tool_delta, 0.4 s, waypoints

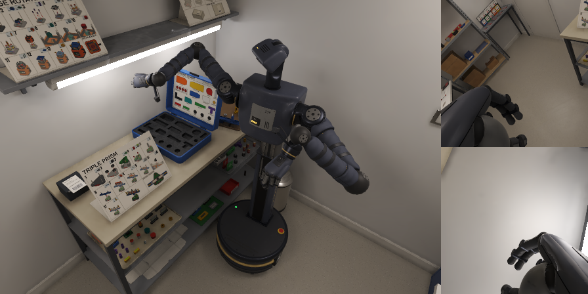R -430 749 1450, -15 48 86, -99 -2 -17, 30, tips 15 24 124, 23 70 125, 7 69 125, -10 40 66, -21 39 60. L 212 805 754, 0 100 0, 80 0 60, 21, tips 15 -29 125, 24 -65 125, 7 -65 125, -10 -41 66, -21 -39 60. Base. Camera 1192, 1 64 77, 100 -2 0

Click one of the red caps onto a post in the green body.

R502503498500500500499t500500500i500500500m500500500r500500500l500500499 L498494502499500500501t500500500i500500500m500500500l499500499 B501500468
